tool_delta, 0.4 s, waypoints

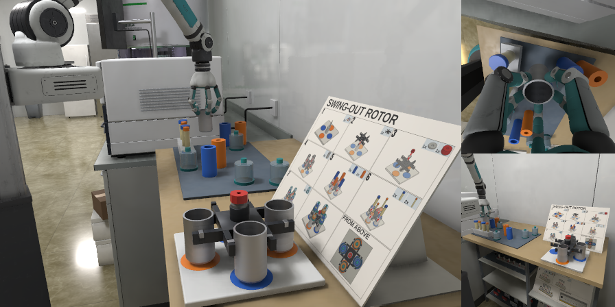R -108 215 1413, 0 100 0, 86 0 -50, 48, tips 0 -31 146, 30 -10 146, 19 26 146, -18 26 146, -30 -10 147. Base. Camera 376, -1 27 96, 100 3 0

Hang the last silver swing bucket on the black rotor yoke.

R437550461500499491485t500514494i477508489m487482490r514481489l524508488 B500500500
